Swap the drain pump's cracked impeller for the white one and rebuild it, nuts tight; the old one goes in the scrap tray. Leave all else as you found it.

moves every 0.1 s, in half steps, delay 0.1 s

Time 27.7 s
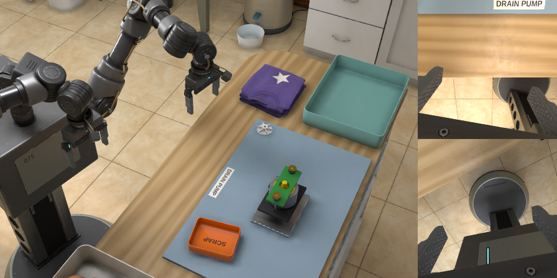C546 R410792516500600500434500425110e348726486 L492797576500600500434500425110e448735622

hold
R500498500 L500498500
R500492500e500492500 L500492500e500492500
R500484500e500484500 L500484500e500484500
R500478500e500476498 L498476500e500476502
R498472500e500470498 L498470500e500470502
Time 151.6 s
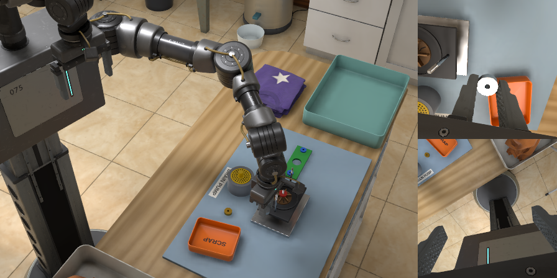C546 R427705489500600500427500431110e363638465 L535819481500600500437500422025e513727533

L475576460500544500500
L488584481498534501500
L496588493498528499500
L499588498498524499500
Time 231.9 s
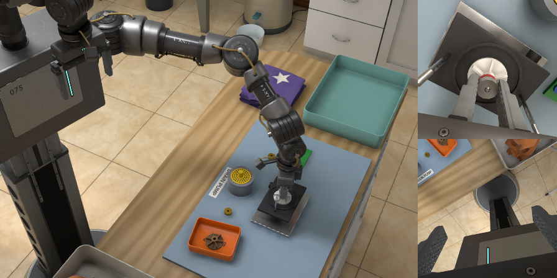C546 R427705489500600500427500431110e364639464 L554835513500600500520500598024e519733553

L500498500500528500500
L500498500500528500500
L500498500500530500500
L500498500500530500500
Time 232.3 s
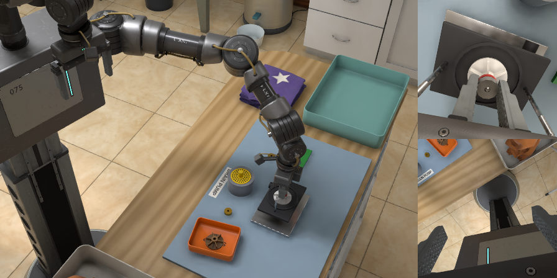C546 R427705489500600500427500431110e364639464 L554835513500600500540500592024e519733553

L500498500500530500500e501504502
L500498500500530500500
L500498500500530500500
L500498500500530500500
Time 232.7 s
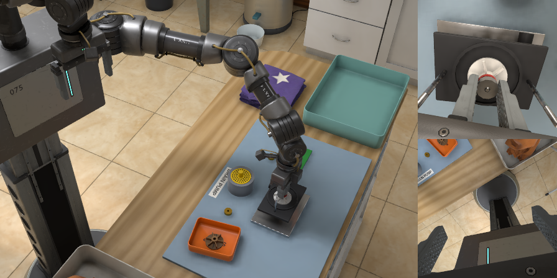C546 R427705489500600500427500431110e364639464 L554835513500600500558500581024e519733553

L500498500500530500500
L500498500500528500500e501504502
L500498500500528500500
L500498500500530500500e501506502
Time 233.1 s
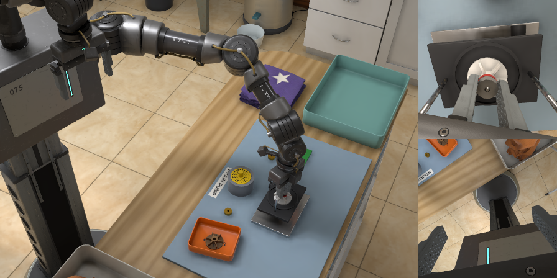C546 R427705489500600500427500431110e364639464 L554835513500600500574500567024e519733553

L500498500500530500500
L500498500500530500500
L500498500500530500500
L500498500500524500500
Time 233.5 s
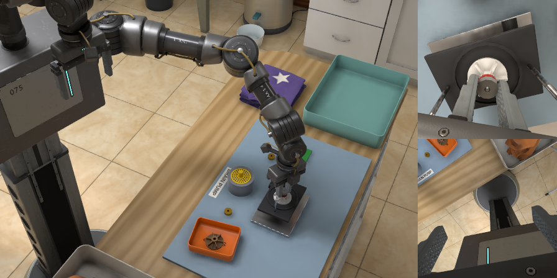C546 R427705489500600500427500431110e364639464 L554835513500600500586500551024e519733553

L500498500500518500500
L500498500500512500500
L500498500500510500500
L500498500500510500500e499506504
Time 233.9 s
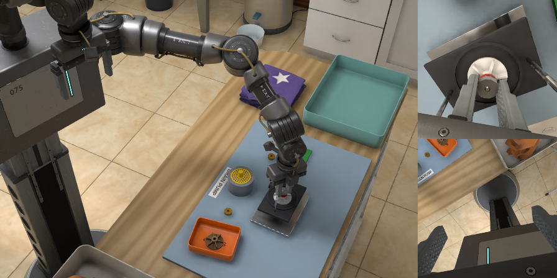C546 R427705489500600500427500431110e364639464 L554835513500600500592500540024e519732553

L500498500500512500500e499506504
L500498500500518500500
L500498500500526500500
L500498500500530500500
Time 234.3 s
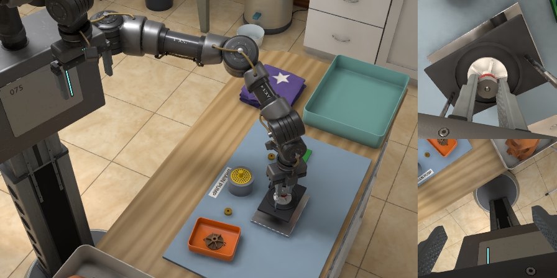C546 R427705489500600500427500431110e364639464 L554835513500600500595500531024e519733553

L500498500500530500500
L499502498498500501500
hold
hold
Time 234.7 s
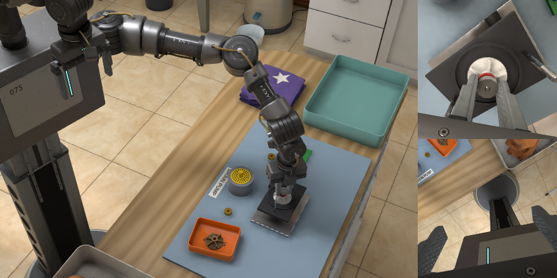C546 R427705489500600500427500431110e364639464 L554834513500600501597500523024e519733553

L500502500500500500500
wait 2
L500502500500504500500
L500502500500508500500
L500502500500514500500e501506502
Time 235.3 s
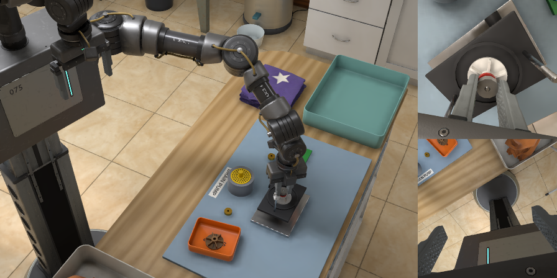C546 R427705489500600500427500431110e364639464 L554834513500600500597500523024e519733553

L500502500500518500500
L500502500500518500500
L500502500500514500500
L500500500500510500500
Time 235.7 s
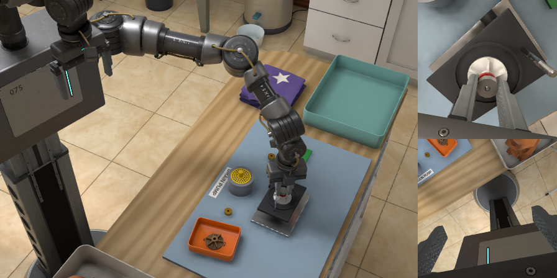C546 R427705489500600500427500431110e364639464 L554834513500600500599500513025e519733553

L500500500500508500500
L500500500500508500500
L500500500500510500500
L500500500500514500500
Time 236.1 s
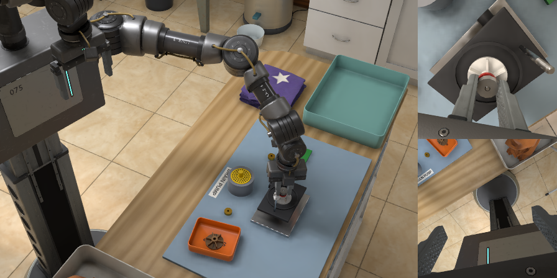C546 R427705489500600500427500431110e364639464 L554835513500600500600500508025e519733553

L500500500500518500500
L500500500500520500500
L500500500500520500500e501506502
L500500500500520500500
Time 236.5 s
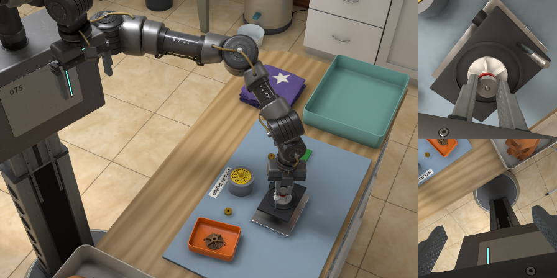C546 R427705489500600500427500431110e364639464 L554835513500600500600500497024e519732553

L500500500500520500500
L500500500500520500500
L500500500500518500500
L500500500500518500500
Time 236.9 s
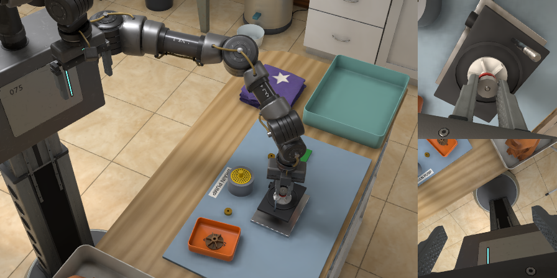C546 R427705489500600500427500431110e364639464 L554835513500600500598500483023e519733553

L500500500500518500500
L502500499500520500500e500506500
L502500499500522500500
L502500499500518500500
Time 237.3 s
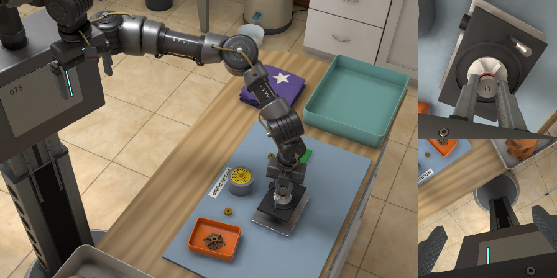C546 R427705489500600500427500431110e364639464 L554835513500600500596500471023e519733553

L500500500500496500500
hold
hold
hold
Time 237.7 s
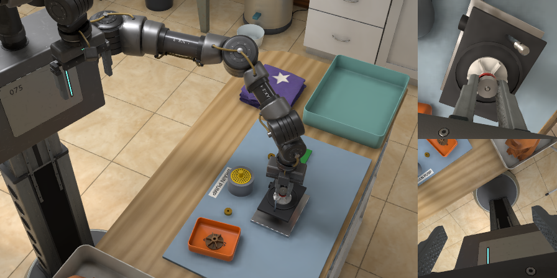C546 R427705489500600500427500431110e364639464 L554835513500600500595500470023e519733553

hold
L500500500500500500515
hold
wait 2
L500496500
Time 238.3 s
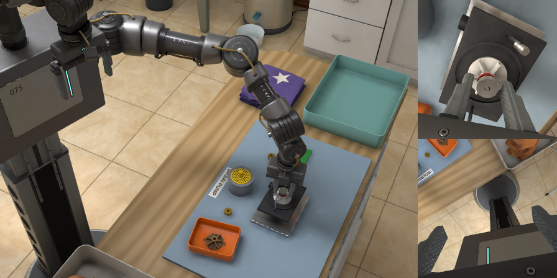C546 R427705489500600500427500431110e364639464 L554835513500600500595500470038e519733553

L500484500500502500500
L500466500
L498436501500504500500
L496414501500506500500
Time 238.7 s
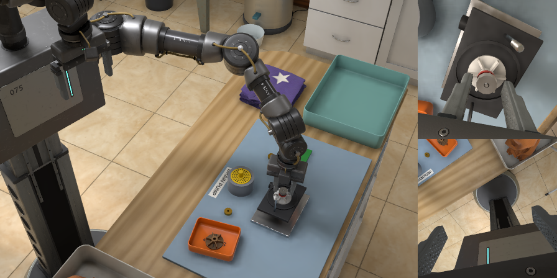C546 R427705489500600500427500431110e364639464 L554831513500600500595500469038e519731554

L485416511500508500500
L468438525500508500540
L445474544500508500540
L425504561500510500540
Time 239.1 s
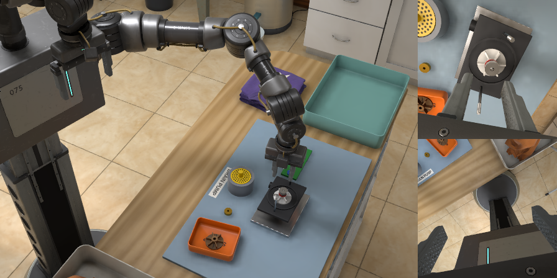C546 R427705489500600500427500431110e364639464 L551816516500600500593500464038e520720562

L410524574501512502540
L405530573501512502540
L412532567501510502528
L425538556501508502500
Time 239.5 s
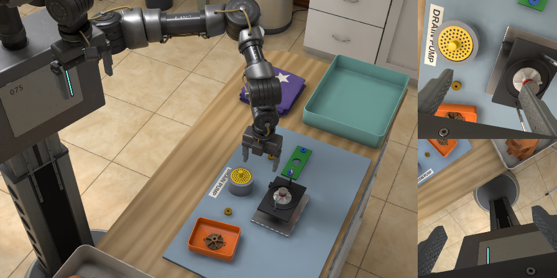C546 R427705490500600500427500431110e364639464 L534819530500600500590500457093e520720581

L451554538501506502500
L476566518500506500500
L492560507
L498542501
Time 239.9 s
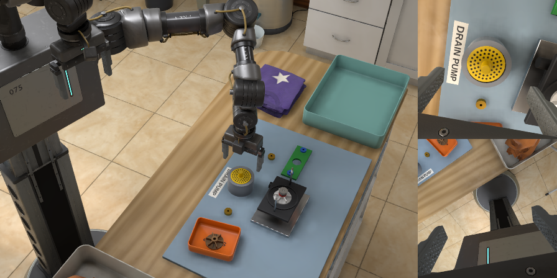C546 R427705490500600500427500431110e364639464 L523829538500600500588500452106e519726588

hold
L497504499
hold
hold
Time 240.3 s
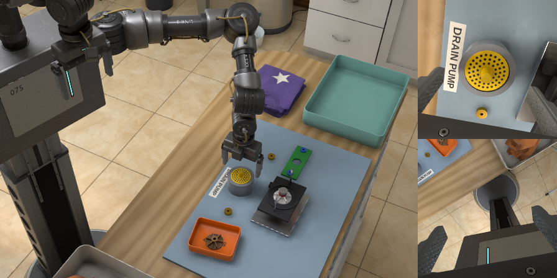C546 R428705489500600500427500431110e363639464 L523835538500600500588500452106e520729587

L500502500
L502512499
L502524499
L500542500
